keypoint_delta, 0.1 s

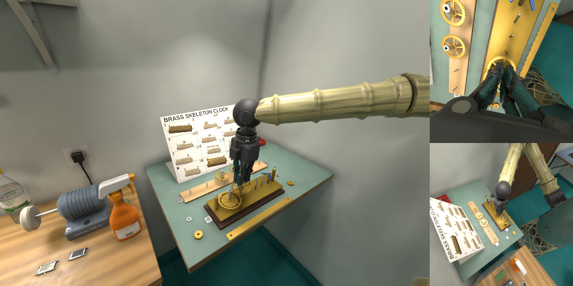R 94 375 464, 0 100 0, 53 0 -85, 6. Base. Camera 1350, 0 46 89, 100 0 0

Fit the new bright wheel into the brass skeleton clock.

R500505500504501495498501506 B500500500
